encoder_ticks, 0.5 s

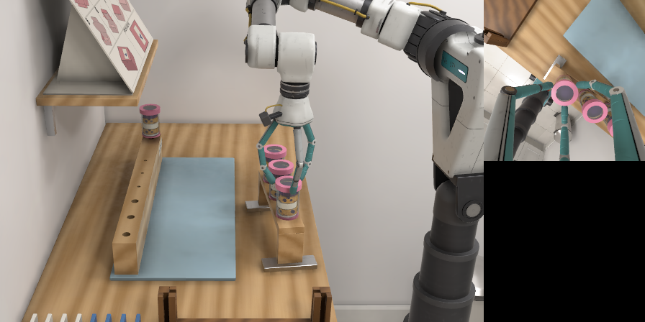R joints 110 33 -107 116 -79 78 -14, 382 -44 188, 1 -2 -100, 7 -100 2, 56, tips 0 -34 199, 30 17 199, -30 18 199. Torso joints 413. Base. Camera 685 1235 868, -14 -89 -43, -99 15 1
3298,2420,825,3373,1145,2935,1890,56,0,-34,199,30,17,199,-30,18,199,413,0,0,2048

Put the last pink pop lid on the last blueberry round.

3298,2420,825,3373,1145,2935,1889,64,0,-38,199,33,20,199,-33,19,199,413,0,0,2048
